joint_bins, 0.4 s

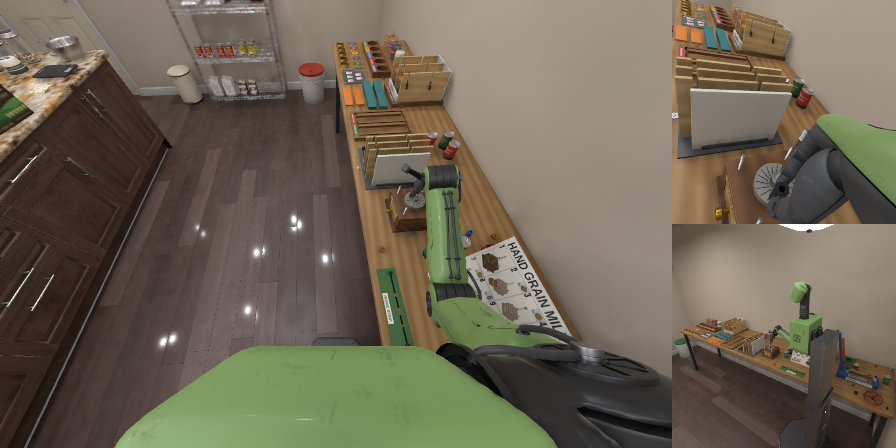R joints 23 13 92 -78 40, 613 -265 219, 13 18 -97, 80 -60 0, 4, tips 15 32 124, 16 58 126, 6 45 63, -10 43 55. Torso joints 923. Base. Head 0 58. Camera 119 0 803, 53 0 -85, 0 -100 0

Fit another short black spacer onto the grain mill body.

121 126 105 159 125 0 128 128 128 128 128 128 128 128 128 128 128 128 128 128 128 128 128 128
